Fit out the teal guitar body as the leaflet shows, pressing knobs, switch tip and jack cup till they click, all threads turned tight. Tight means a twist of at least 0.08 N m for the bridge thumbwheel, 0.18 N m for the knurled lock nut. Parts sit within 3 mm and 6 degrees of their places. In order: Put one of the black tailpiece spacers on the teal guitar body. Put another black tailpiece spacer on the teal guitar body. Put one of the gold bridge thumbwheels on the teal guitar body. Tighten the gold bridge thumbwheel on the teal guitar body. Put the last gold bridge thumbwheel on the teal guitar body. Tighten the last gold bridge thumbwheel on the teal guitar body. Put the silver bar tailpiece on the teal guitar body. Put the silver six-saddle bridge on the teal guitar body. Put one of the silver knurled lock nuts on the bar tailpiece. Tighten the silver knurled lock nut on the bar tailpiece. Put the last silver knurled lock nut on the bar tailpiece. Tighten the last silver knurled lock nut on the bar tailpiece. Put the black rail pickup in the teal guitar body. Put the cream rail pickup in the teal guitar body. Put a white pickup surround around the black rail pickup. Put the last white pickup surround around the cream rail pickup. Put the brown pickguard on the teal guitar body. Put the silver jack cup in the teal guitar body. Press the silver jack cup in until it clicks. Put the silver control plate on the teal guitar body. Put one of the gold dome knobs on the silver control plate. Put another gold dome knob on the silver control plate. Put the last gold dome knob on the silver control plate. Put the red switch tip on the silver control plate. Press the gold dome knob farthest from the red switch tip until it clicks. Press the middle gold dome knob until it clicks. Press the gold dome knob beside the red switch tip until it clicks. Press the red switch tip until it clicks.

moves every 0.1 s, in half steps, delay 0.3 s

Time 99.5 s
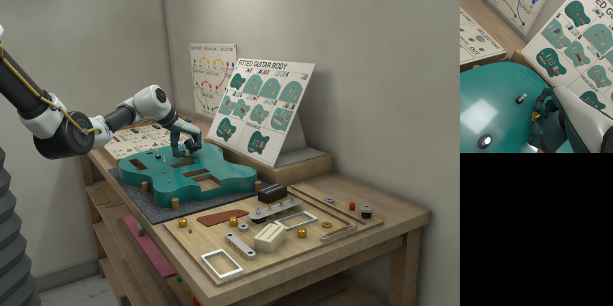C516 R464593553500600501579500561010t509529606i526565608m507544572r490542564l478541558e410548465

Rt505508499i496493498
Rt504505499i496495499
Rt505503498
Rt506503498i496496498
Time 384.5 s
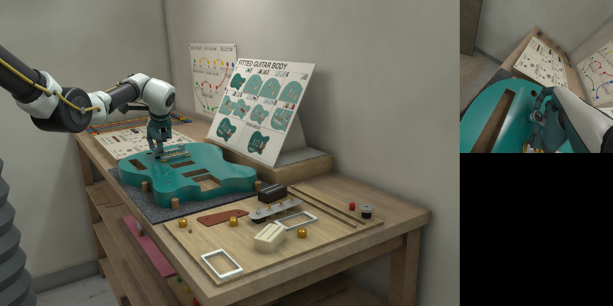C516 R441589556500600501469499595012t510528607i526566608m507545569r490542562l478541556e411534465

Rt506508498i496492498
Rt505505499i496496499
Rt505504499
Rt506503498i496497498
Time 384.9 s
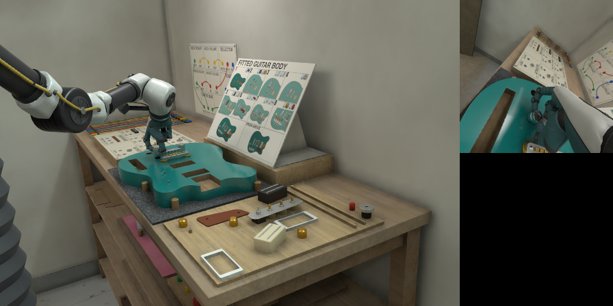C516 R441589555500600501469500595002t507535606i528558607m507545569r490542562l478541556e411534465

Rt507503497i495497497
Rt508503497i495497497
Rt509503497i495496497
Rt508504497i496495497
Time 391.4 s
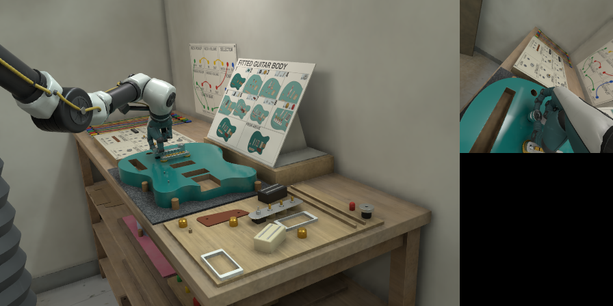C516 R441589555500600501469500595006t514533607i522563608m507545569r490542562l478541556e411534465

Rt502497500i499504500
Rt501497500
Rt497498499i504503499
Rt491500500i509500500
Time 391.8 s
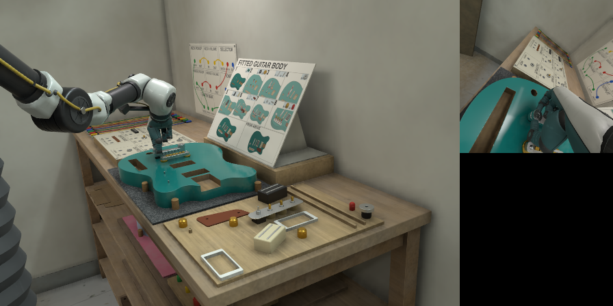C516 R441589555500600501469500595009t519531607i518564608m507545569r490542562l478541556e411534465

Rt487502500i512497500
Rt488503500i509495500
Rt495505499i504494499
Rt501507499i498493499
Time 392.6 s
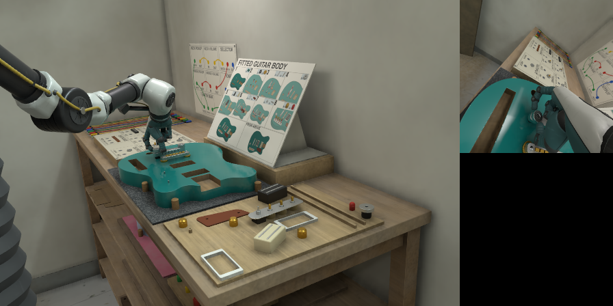C516 R441589556500600501469500595005t506533606i530560607m507545569r490542562l478541556e411534465

Rt506504498i495497498
Rt507504498i494497498
Rt508504497i494496497
Rt508504497i495495497
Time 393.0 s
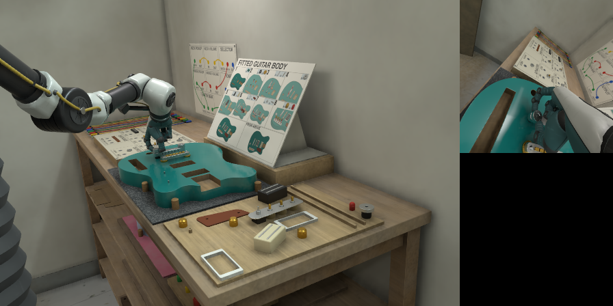C516 R441589555500600501469499595003t508534607i528559608m507545569r490542562l478541556e411534465

Rt508504497i496495497
Rt507504497
Rt503498499i498500499
Rt502497499i499503499
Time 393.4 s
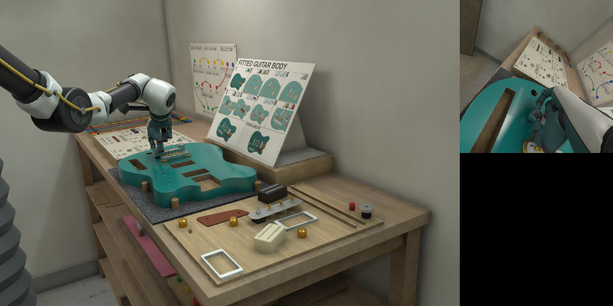C516 R441589555500600501469500595006t514533607i521563608m507545569r490542562l478541556e411534465

Rt501497500i499504500
Rt499498500i502503500
Rt494500500i507501500
Rt488501500i511498500
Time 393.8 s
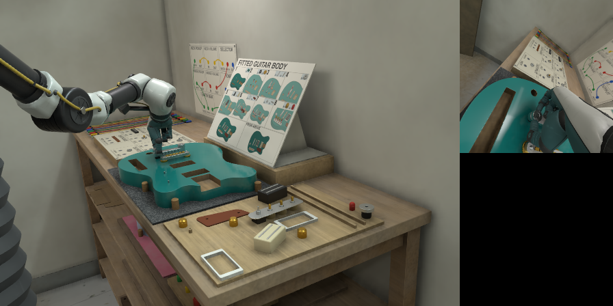C516 R441589555500600501469500595010t518530606i518564608m507545569r490542562l478541556e411534465

Rt487503500i511496500
Rt492504500i506495500
Rt499506499i500494499
Rt504508498i496492498
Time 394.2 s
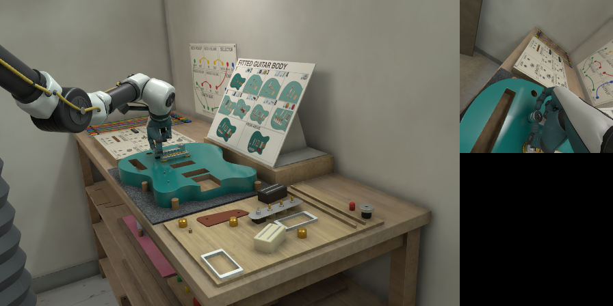C516 R441589556500600501469499595012t510529607i526566608m507545569r490542562l478541556e411534465

Rt505508498i495492498
Rt505505499i497495499
Rt506504498i497496498
Rt507504498i496496498
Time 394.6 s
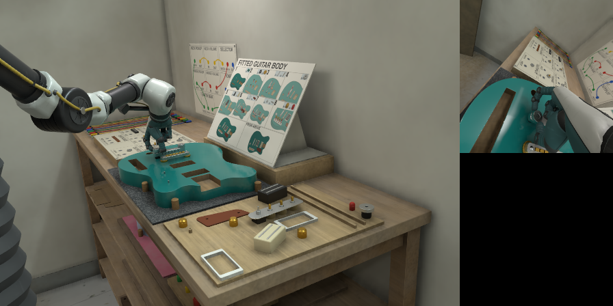C516 R441589555500600501469500595003t506534606i528559607m507545569r490542562l478541556e411534465

Rt507504497i495497497
Rt508504497i494497497
Rt508504497i494496497
Rt508504497i495494497
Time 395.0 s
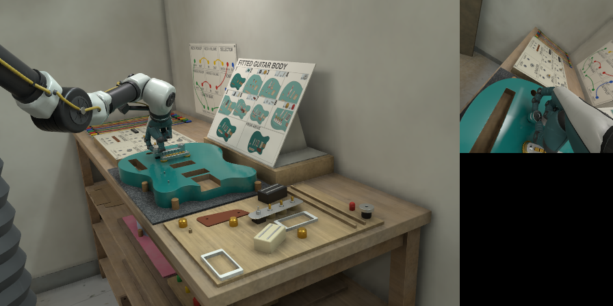C516 R441589555500600501469499595004t509534607i527559608m507545569r490542562l478541556e411534465

hold
Rt505505497i499493497
Rt502498499i499501499
Rt502497499i499504499
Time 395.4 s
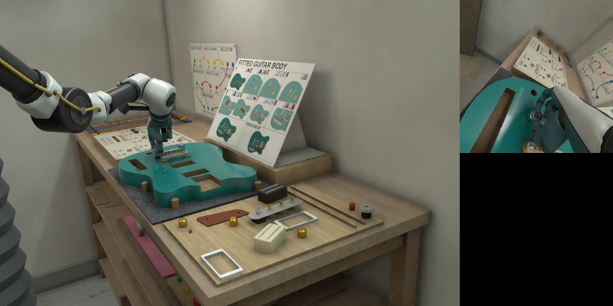C516 R441589555500600501469499595007t516532607i520563608m507545569r490542562l478541556e411534465

Rt500497500
Rt495499500i504503500
Rt490501500i510499501
Rt487502500i512496501
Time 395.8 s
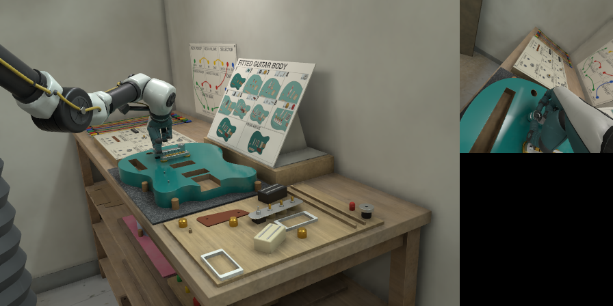C516 R441589555500600501469499595010t519530606i518564607m507545569r490542562l478541556e411534465

Rt490504500i508495500
Rt496505499i502494499
Rt502507499i498493498
Rt505508499i496492498
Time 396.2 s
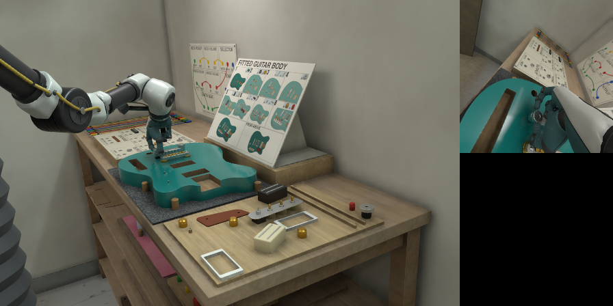C516 R441589555500600501469500595011t510529607i527565608m507545569r490542562l478541556e411534465

Rt506506499
Ri496496498
Rt506504498
Rt507503497i495497497
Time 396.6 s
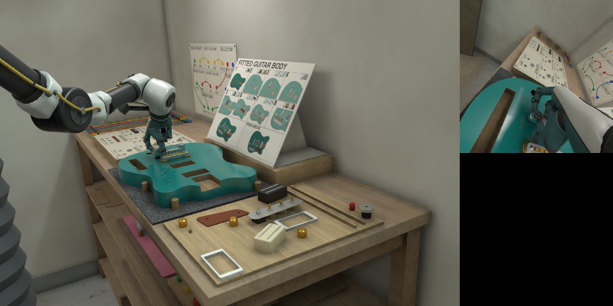C516 R441589555500600501469500595002t507534606i529558607m507545569r490542562l478541556e411534465

Rt508504497i495497497
Rt508504497i494496497
Rt508504497i495495497
R496498500t507504497i495494497
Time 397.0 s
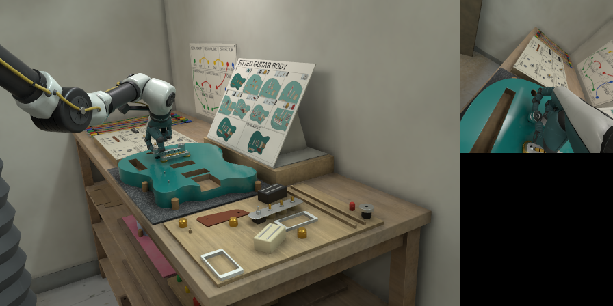C516 R441589555500600501469499595004t510533607i526561608m507545569r490542562l478541556e411534465

Rt506505497
Rt503498499i498500499
Rt502497499i500503500
Rt501497499i499504500
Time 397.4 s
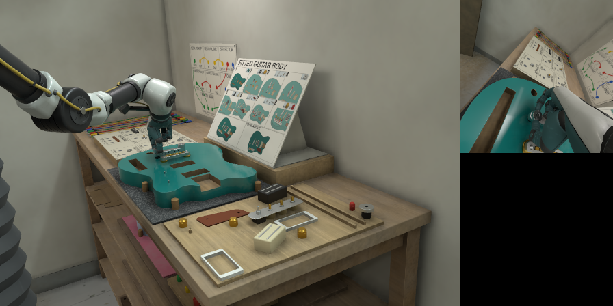C516 R441589555500600501469499595007t516532607i520563608m507545569r490542562l478541556e411534465

Rt497498500i502503500
R498496499t492500500i508501500
Rt488502500i512497500
Rt488503500i511496500
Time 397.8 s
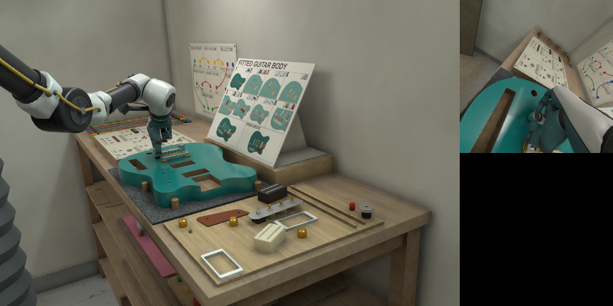C516 R441589555500600501469499595012t519529606i517565608m507545569r490542562l478541556e411534465

Rt493505500i505495500
Rt500506500i499493499
Rt505508499i496492498
Rt506506499i495493498
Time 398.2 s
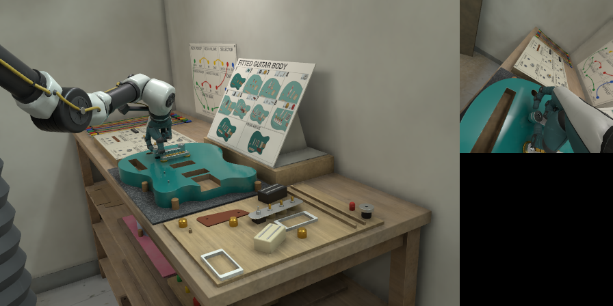C516 R441589555500600501469500595010t508529606i529564608m507545569r490542562l478541556e411534465

hold
Rt505504498i496496498
Rt506504498
Rt507504497i495497497
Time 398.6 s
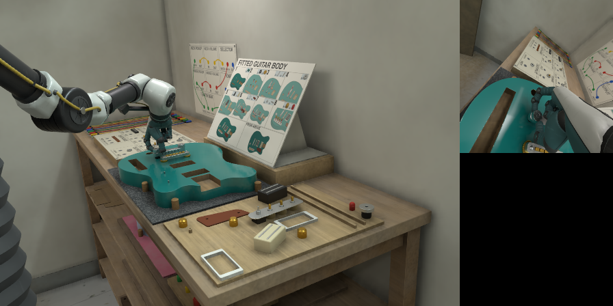C516 R441589555500600501469500595002t508534607i528559608m507545569r490542562l478541556e411534465

Rt508503497i495497497
Rt509504497i495496497
Rt508504497i495495497
Rt507504497
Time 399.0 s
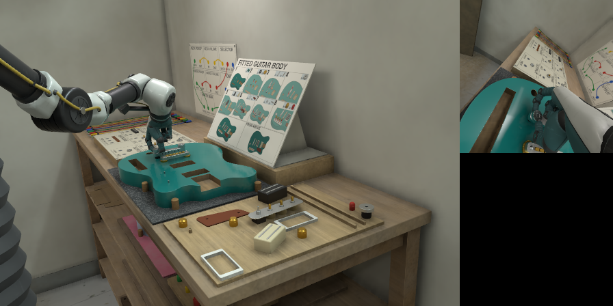C516 R441589555500600501469500595004t509534607i526560608m507545569r490542562l478541556e411534465

Rt504498499i498499499
Rt503498499i500502500
Rt502497499i500504500
Rt500498500i501504500
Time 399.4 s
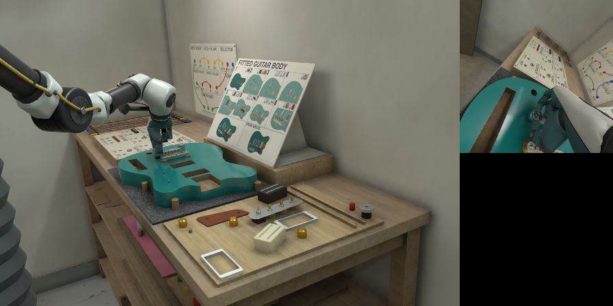C516 R441589555500600501469500595007t517532607i518563608m507545569r490542562l478541556e411534465

Rt494499500i505502500
Rt489501500i510498500
Rt486503500i511496500
Rt490504500i507495500
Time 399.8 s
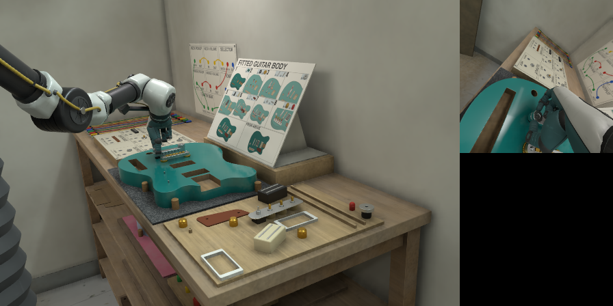C516 R441589556500600501469499595012t520529606i518566608m507545569r490542562l478541556e411534465

Rt497506499i501494499
Rt503507499i497492498
Rt506508498i496492497
Rt506505499i497495498
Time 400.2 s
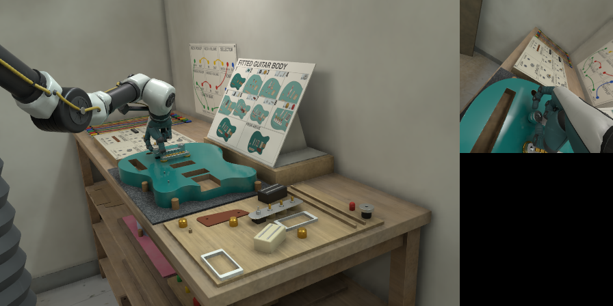C516 R441589556500600501469499595008t505531606i530563608m507545569r490542562l478541556e411534465

hold
Rt506504498i495496498
Rt507503498i495497498
Rt508503498i494497498
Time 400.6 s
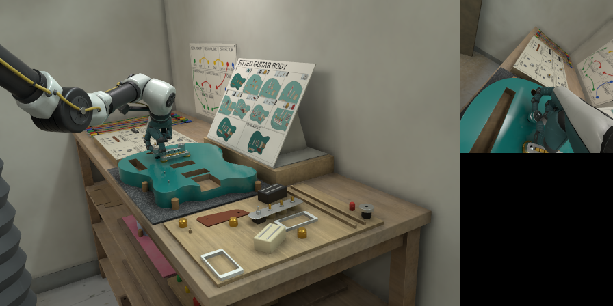C516 R441589555500600501469499595002t507535606i529559607m507545569r490542562l478541556e411534465

Rt509503497i495496497
Rt509504497i495495497
Ri496494497
Rt506504497i498494497
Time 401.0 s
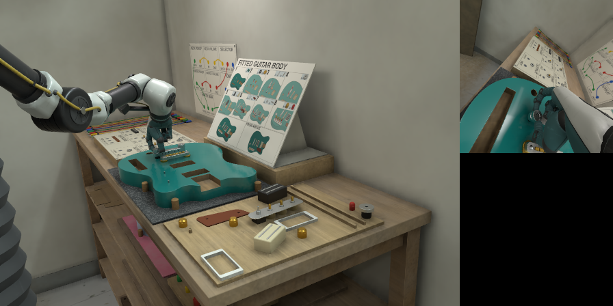C516 R441589555500600501469500595004t511534607i525561608m507545569r490542562l478541556e411534465

Rt503498499i499501499
Rt502497499i499504499
Rt501497500
Rt496498500i503503500
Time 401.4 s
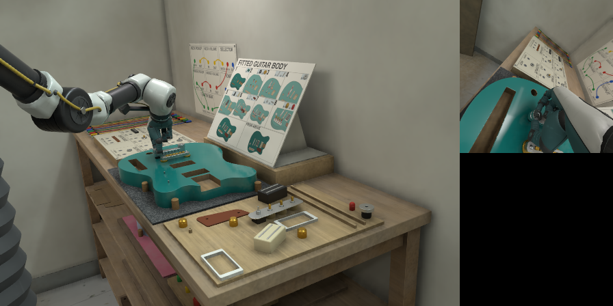C516 R441589555500600501469500595007t518531607i518563608m507545569r490542562l478541556e411534465

Rt491500500i509500500
Rt487502500i512497501
Rt489503500i510496500
Rt495505500i504494500
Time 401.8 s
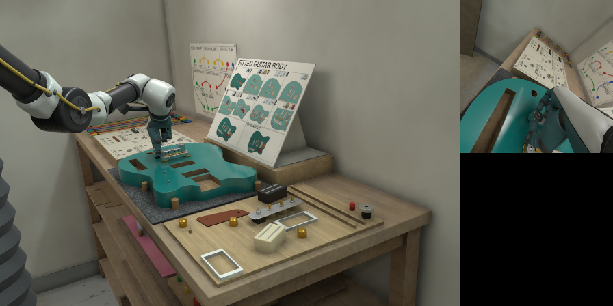C516 R441589556500600501469499595013t517528606i519567607m507545569r490542562l478541556e411534465

Rt501507499i498493498
Rt505508498i495491498
Rt506506499
hold
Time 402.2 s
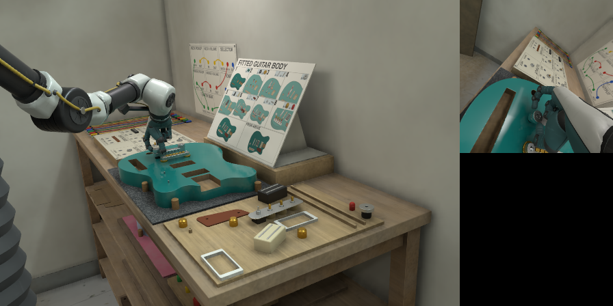C516 R441589556500600501469500595006t505532607i530562608m507545569r490542562l478541556e411534465

Rt505504498i496496498
Rt506504497i495497497
Rt507504497i494497497
Rt508504497i494496497
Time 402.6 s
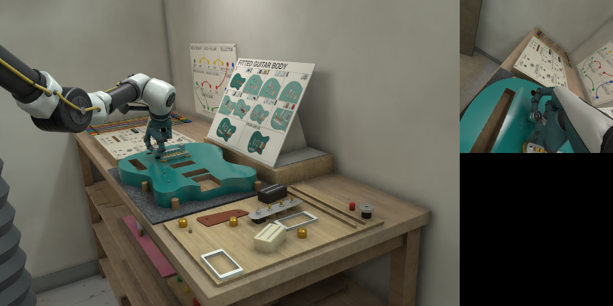C516 R441589556500600501469499595003t508534607i528559608m507545569r490542562l478541556e411534465

Rt509504497i495495497
Ri496494497
Rt506505497
Rt503499499i498500499
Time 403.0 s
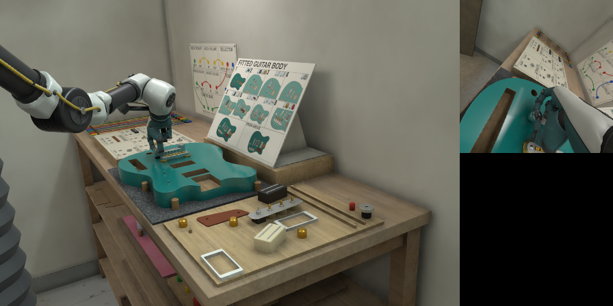C516 R441589555500600501469499595006t513533607i522563608m507545569r490542562l478541556e411534465

Rt502498499i499503500
Rt502497499i499505500
Rt499498499i502503500
Rt493499500i507501500
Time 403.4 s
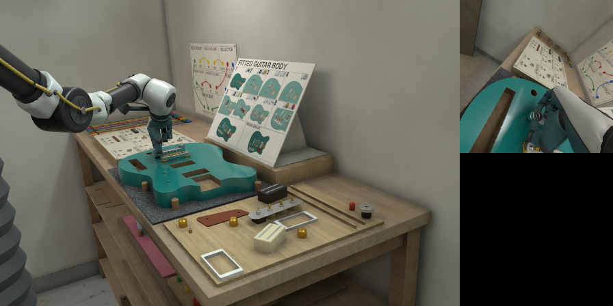C516 R441589555500600501469499595009t519530607i518564608m507545569r490542562l478541556e411534465

Rt488501500i511497500
Rt487503500i511496500
Rt492504500i506495500
Rt498506500i500494499
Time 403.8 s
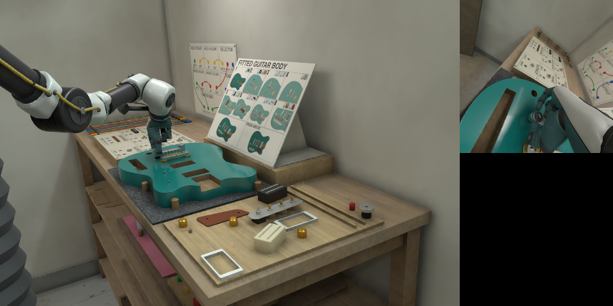C516 R441589556500600501469500595013t513528606i524566608m507545569r490542562l478541556e411534465

Rt504508499i496492498
Rt505508498i495492497
Rt506505498i497495498
Ri497496498
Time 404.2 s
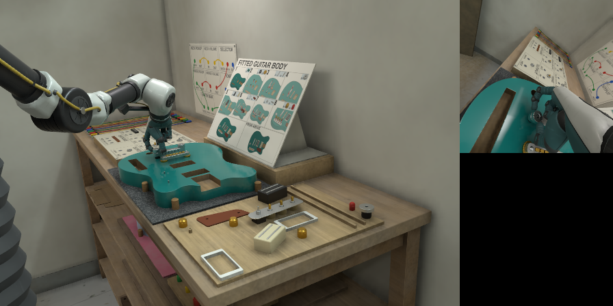C516 R441589556500600501469500595005t506533606i529560607m507545569r490542562l478541556e411534465

Rt507504498i496496498
Rt507504498i495497498
Rt508503497i494497497
Rt508504497i494496497
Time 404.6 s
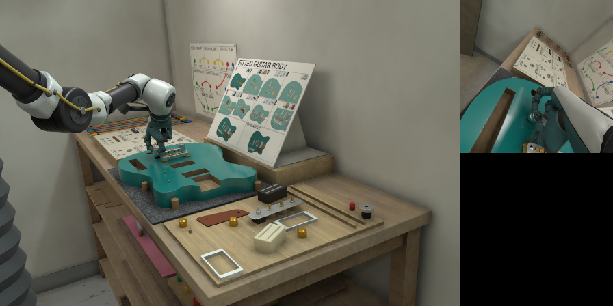C516 R441589555500600501469499595003t508534607i528559608m507545569r490542562l478541556e411534465

Rt508504497i495495497
Rt507504497
Ri498493497
Rt502498499i498501499
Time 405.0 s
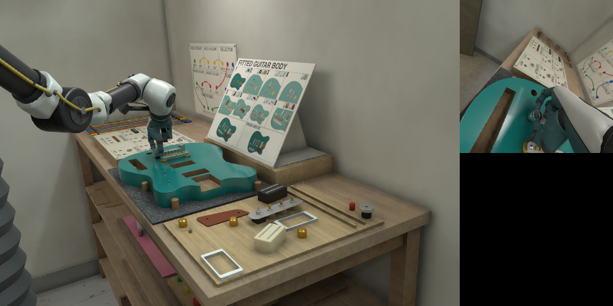C516 R441589555500600501469499595007t515533607i521563608m507545569r490542562l478541556e411534465

Rt502497499i499504500
Rt500497499
Rt495499500i504503500
Rt490501500i510499500
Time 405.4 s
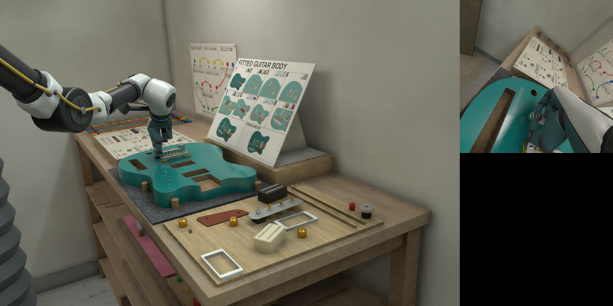C516 R441589555500600501469499595010t519529606i518564608m507545569r490542562l478541556e411534465

Rt487502500i512496500
Rt490504500i508495500
Rt496505499i502494499
Rt502507499i498493498
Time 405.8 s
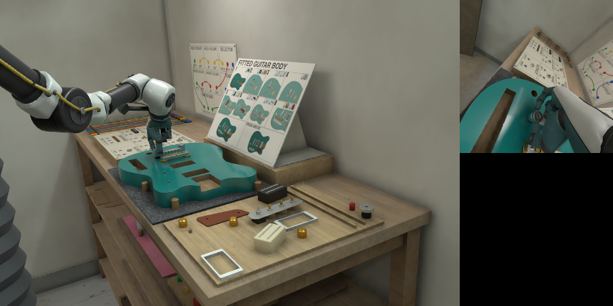C516 R441589556500600501469500595012t512529606i525566608m507545569r490542562l478541556e411534465

Rt505508499i496492498
Rt506506499
R496498498i496496499
Rt506504498i495496498
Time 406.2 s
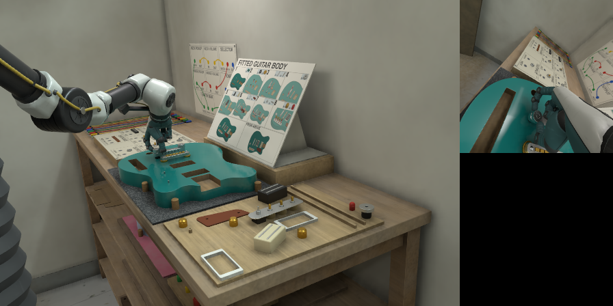C516 R441589556500600501469500595003t506534606i529559607m507545569r490542562l478541556e411534465

Rt507504498i495497497
Rt508504497i495496497
Rt509504497i495496497
Rt508504497i495495497
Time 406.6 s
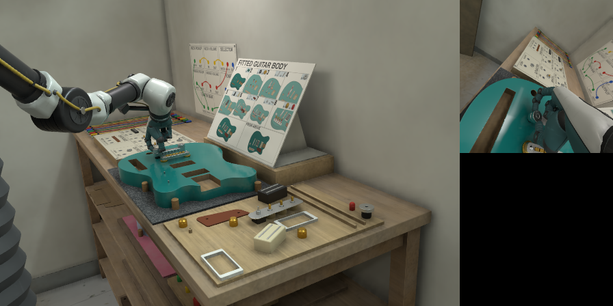C516 R441589555500600501469499595004t508534607i526560608m507545569r490542562l478541556e411534465

Rt507504497i495494497
Rt506505497
Rt503498499i498500499
Rt503498499i500503499
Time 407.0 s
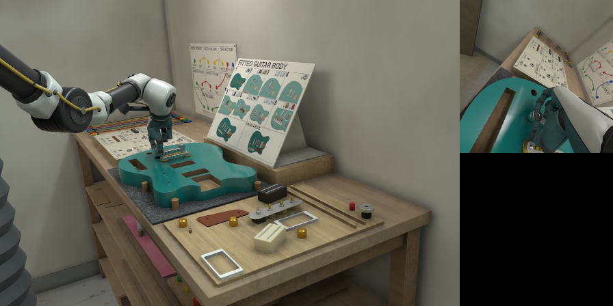C516 R441589555500600501469499595007t515532607i520563608m507545569r490542562l478541556e411534465

Rt502497500i500504500
Rt498498500i503503500
Rt492500500i508500500
Rt487502500i511497500
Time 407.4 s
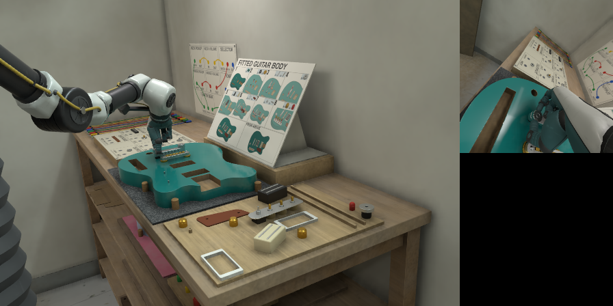C516 R441589555500600500469500595010t519529606i518565607m507545569r490542562l478541556e411534465

Rt487503500i510496500
Rt493504500i505495500
Rt500506499i499494499
Rt505508498i496492498
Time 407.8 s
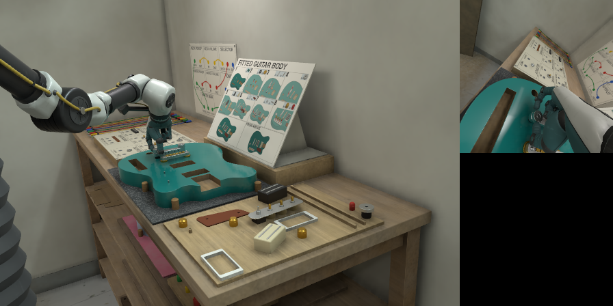C516 R441589555500600501469500595011t510529607i527565608m507545569r490542562l478541556e411534465

Rt506507499i495493498
Rt505505499
Rt505504498i496496498
Rt506503498
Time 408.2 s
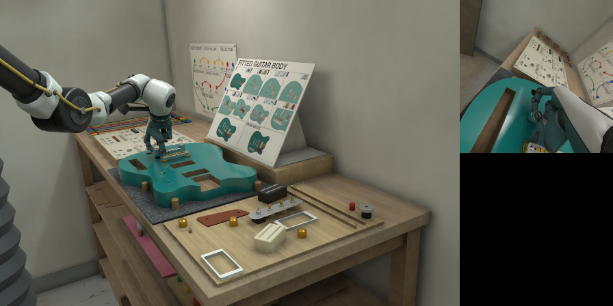C516 R441589555500600501469500595002t507534606i528559607m507545569r490542562l478541556e411534465

Rt507503497i495497497
Rt508503497i495497497
Rt509503497i495496497
Rt508504497i495495497
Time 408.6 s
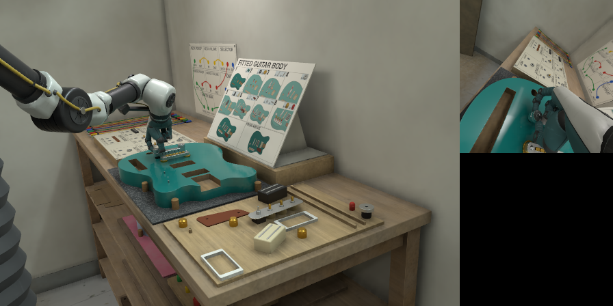C516 R441589555500600501469500595004t510534607i526560608m507545569r490542562l478541556e411534465

Rt507504497
Rt504498500i498499500
Rt502498500i499502500
Rt502497499i500504500
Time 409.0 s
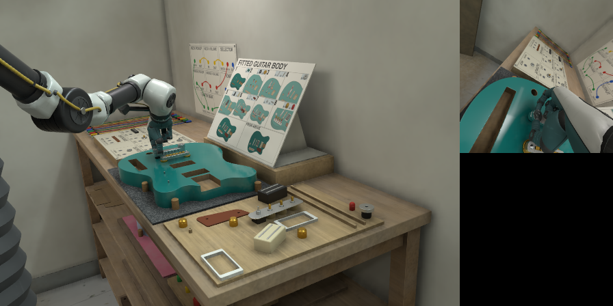C516 R441589555500600501469500595007t517532607i518563608m507545569r490542562l478541556e411534465

Rt500498499i501504499
Rt494499499i505502499
Rt488501500i510498500
Rt487502500i512495500
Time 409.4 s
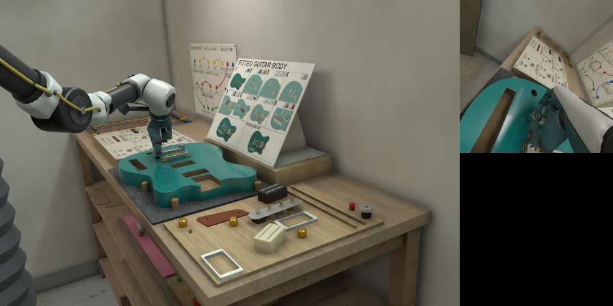C516 R441589555500600501469499595011t520529606i518566608m507545569r490542562l478541556e411534465

Rt491504500i508495500
Rt498506499i502494499
Rt503508499i497493499
Rt505508499i495492498
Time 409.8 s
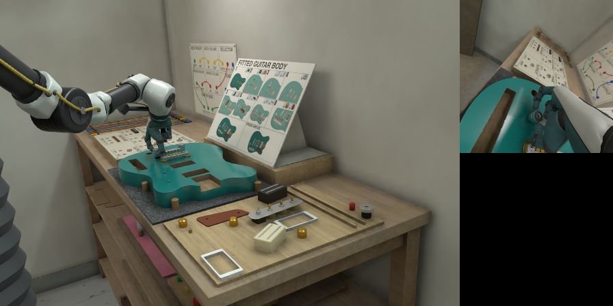C516 R441589555500600501469499595010t507530606i529564608m507545569r490542562l478541556e411534465

Rt505505499
Rt505504498i496496498
Rt506503498i496496498
Rt507503498i495497498
